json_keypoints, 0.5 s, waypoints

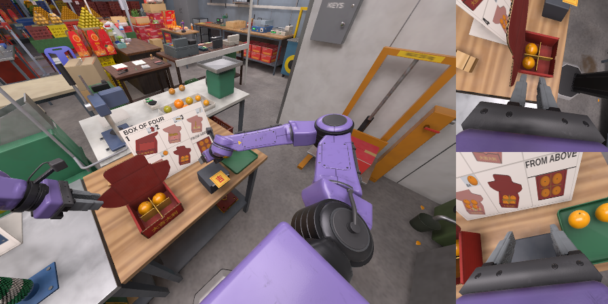R 556 -277 935, 59 2 -81, 3 -100 -1, 72. L 537 141 1033, 4 -48 -88, -99 -11 1, 24. Base. Head -38 46. Camera 113 -50 1479, 54 -43 -72, -62 -79 0
{"right": {"points": [484.9, -279.3, 1031.6, 554.6, -230.4, 935.3, 557.2, -322.6, 934.6]}, "left": {"points": [531.7, 199.2, 1138.3, 515.1, 139.0, 1033.5, 559.0, 143.7, 1033.1]}, "base": [0.0, 0.0, 0.000], "head": [-0.666, 0.806]}

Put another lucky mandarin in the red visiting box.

{"right": {"points": [510.5, -417.0, 998.7, 570.3, -370.5, 894.9, 570.9, -462.7, 894.9]}, "left": {"points": [531.6, 199.0, 1138.2, 515.0, 138.9, 1033.4, 558.9, 143.6, 1033.0]}}
